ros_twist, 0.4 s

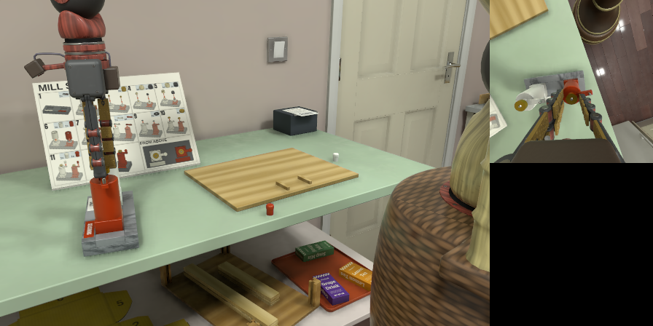R 532 418 1017, 0 0 -100, -91 42 0, 34. Camera -176 615 1253, 77 -55 -33, -59 -81 -2

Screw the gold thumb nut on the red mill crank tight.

twist: {linear: {x: 0.000, y: -0.001, z: 0.000}, angular: {x: 0.00, y: 0.00, z: 1.94}}
gripper: {position: 0.034}
